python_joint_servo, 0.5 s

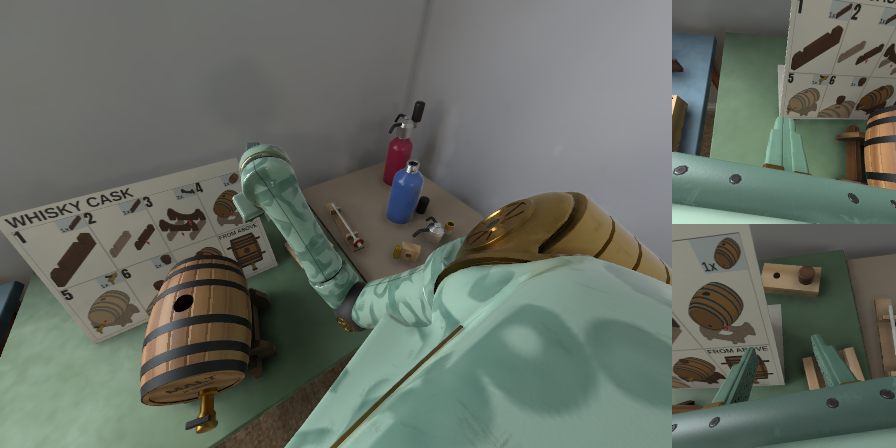R joints 34 -2 -6 125 47 -150 69, 530 -237 947, 58 -16 -80, -20 -98 5, 62. L joints 87 66 -75 122 82 -64 -133, 551 226 1004, 62 -35 -70, -51 -86 -2, 0. Torso joints 275. Base. Head -48 47. Camera 145 -59 1310, 46 -51 -73, -75 -66 0
right.servo_j([0.597, -0.044, -0.110, 2.180, 0.825, -2.611, 1.206])
right.gripper.move(0.062)
left.servo_j([1.516, 1.156, -1.312, 2.125, 1.433, -1.115, -2.322])
left.gripper.move(0.000)
torso.move(0.275)
base.move(0.000, 0.000, 0.000)
head.move(-0.844, 0.815)

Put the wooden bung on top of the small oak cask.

right.servo_j([0.735, 0.111, 0.099, 1.929, 1.037, -2.550, 1.007])
